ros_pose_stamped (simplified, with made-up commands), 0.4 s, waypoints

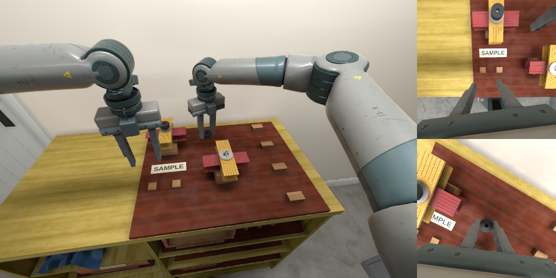R 678 -75 93, 0 0 -100, 34 -94 0, 36. L 480 124 190, 0 0 -100, 13 -99 0, 59. Base. Camera 140 -10 558, 73 -10 -67, -13 -99 0
right_pose: {position: {x: 0.6782, y: -0.0746, z: 0.0928}, orientation: {x: 0.985, y: 0.174, z: 0.002, w: 0.001}}
right_gripper: {position: 0.0361}
left_pose: {position: {x: 0.4796, y: 0.1237, z: 0.1904}, orientation: {x: -0.998, y: -0.067, z: -0.002, w: 0.002}}
left_gripper: {position: 0.0594}
base: {forward: 0.0000, left: 0.0000, turn_left: 0.000}

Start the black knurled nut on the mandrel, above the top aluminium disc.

right_pose: {position: {x: 0.5516, y: -0.1024, z: 0.1918}, orientation: {x: 0.910, y: 0.416, z: 0.000, w: 0.001}}
right_gripper: {position: 0.0323}
left_pose: {position: {x: 0.4795, y: 0.1236, z: 0.1905}, orientation: {x: -0.998, y: -0.067, z: -0.003, w: 0.003}}
base: {forward: 0.0001, left: 0.0001, turn_left: 0.000}
